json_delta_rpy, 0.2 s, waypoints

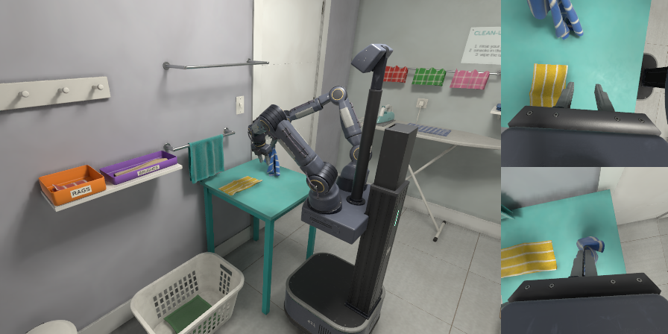R 595 -112 201, 45 -4 -89, -10 -99 0, 2. L 493 81 176, 0 -36 -93, -100 -2 0, 40. Base. Camera -467 1231 796, 62 -67 -40, -73 -68 1

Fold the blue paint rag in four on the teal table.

{"right": {"position": {"x": -21.5, "y": -0.9, "z": -15.4}, "rotation": {"roll": 0.0, "pitch": 1.6, "yaw": 0.0}, "grip": 0.03}, "left": {"position": {"x": 7.6, "y": -5.1, "z": -5.3}, "rotation": {"roll": 2.2, "pitch": 0.2, "yaw": 0.0}, "grip": 0.33}, "base": {"forward": 0.0, "left": 0.1, "turn_left": 0.0}}
